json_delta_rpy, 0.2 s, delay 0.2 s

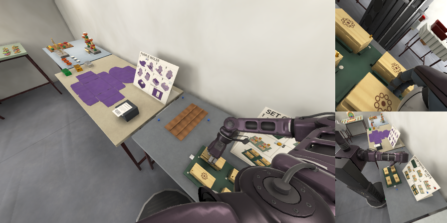R 233 -316 61, 0 0 -100, -48 88 0, 47, tips 13 8 105, 20 68 105, 6 68 105, -8 36 47, -18 36 42. Base. Camera 124 -29 646, 62 -22 -75, -33 -94 0

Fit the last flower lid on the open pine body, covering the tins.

{"arm": {"position": {"x": -0.3, "y": 0.1, "z": -0.3}, "rotation": {"roll": 0.3, "pitch": -0.1, "yaw": 0.0}, "grip": 0.40}}
